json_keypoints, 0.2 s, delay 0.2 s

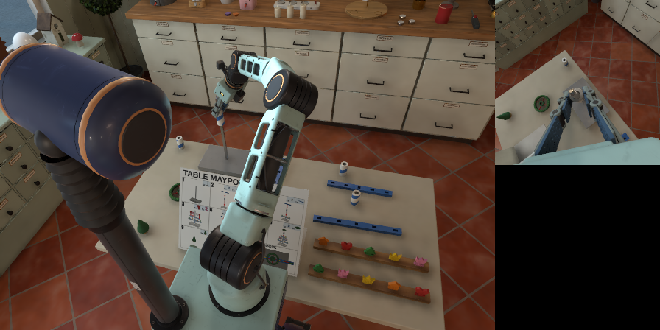R 642 276 286, 19 48 -86, 93 -38 0, 26. Base. Camera -292 -184 1065, 64 26 -72, 29 -95 -8
{"arm": {"points": [618.3, 218.2, 388.5, 620.2, 284.3, 285.7, 663.2, 266.7, 285.7]}, "base": [0.0, 0.0, 0.000]}

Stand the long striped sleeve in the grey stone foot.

{"arm": {"points": [618.6, 218.1, 291.9, 632.2, 279.5, 189.2, 651.7, 271.5, 189.1]}}
